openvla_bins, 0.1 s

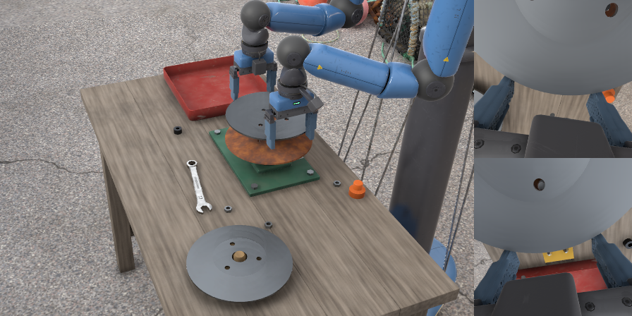R 42 -178 1668, -2 79 61, -93 21 -30, 94. L 129 -49 1492, 2 83 56, 93 -22 30, 94. Base. Camera 994, 1 -81 -58

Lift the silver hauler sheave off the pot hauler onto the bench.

133 131 118 128 128 128 255 133 131 118 128 128 128 255 128 128 128
